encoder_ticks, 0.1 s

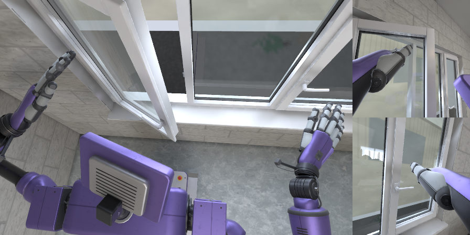R joints 95 133 -80 140 49 -37 83, 492 -778 1246, 70 8 -71, 56 -67 48, 49, tips 97 182 130, 46 246 176, 8 268 179, -31 254 170, -70 215 149. L joints 96 70 -29 139 93 -43 77, 400 157 1634, 20 -89 -42, -69 18 -70, 50, tips 97 -182 131, 46 -251 170, 8 -265 183, -31 -254 171, -68 -211 155. Torso joints 469. Camera 106 -300 2361, 34 12 -93, 9 -99 -9
3131,3567,1137,3644,2609,1627,2992,49,97,182,130,46,246,176,8,268,179,-31,254,170,-70,215,149,3142,2850,1719,3630,3111,1556,2925,50,97,-182,131,46,-251,170,8,-265,183,-31,-254,171,-68,-211,155,469

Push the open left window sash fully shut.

3136,3553,1079,3622,2516,1660,2977,49,97,182,130,47,251,170,8,268,179,-31,254,171,-70,215,149,3109,2820,1730,3636,3147,1608,2806,51,97,-182,131,46,-251,170,8,-269,178,-31,-254,171,-69,-215,149,469
